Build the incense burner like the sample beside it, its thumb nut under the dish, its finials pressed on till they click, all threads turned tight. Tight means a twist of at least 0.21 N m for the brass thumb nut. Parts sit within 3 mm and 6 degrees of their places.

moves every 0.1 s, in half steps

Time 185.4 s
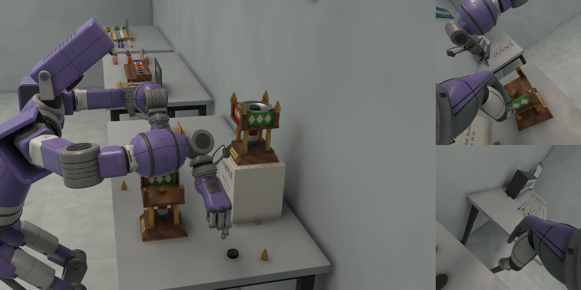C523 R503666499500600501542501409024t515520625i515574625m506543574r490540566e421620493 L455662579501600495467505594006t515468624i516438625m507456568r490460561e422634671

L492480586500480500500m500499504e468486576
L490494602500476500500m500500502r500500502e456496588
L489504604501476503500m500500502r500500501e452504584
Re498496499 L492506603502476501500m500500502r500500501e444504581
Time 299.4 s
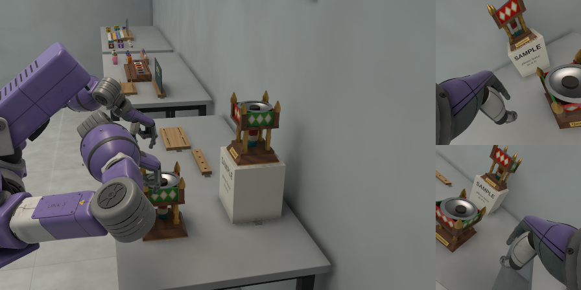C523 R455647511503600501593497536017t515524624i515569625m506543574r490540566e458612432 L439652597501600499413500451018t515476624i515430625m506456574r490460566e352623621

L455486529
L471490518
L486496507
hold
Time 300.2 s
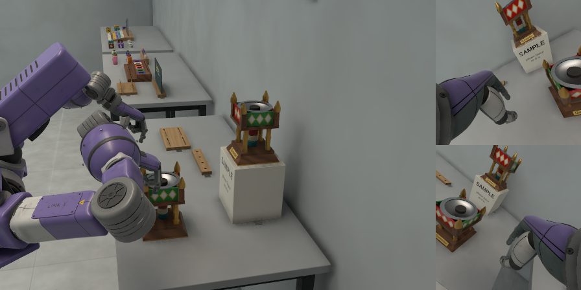C523 R455647511503600501593497536017t515524624i515569625m506543574r490540566e458612432 L432650602500600499413499452018t515476624i515430625m506456574r490460566e345624621

hold
hold
hold
hold
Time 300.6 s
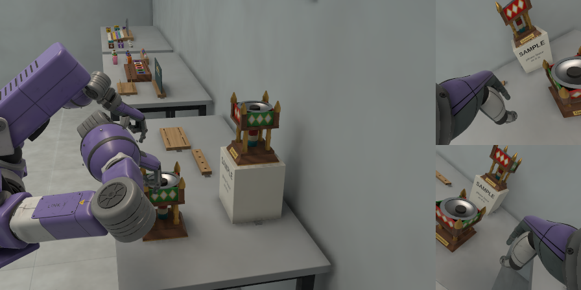C523 R455647511503600501593497536017t515524624i515569625m506543574r490540566e458612432 L432650602500600499413499452018t515476624i515430625m506456574r490460566e345624621

done
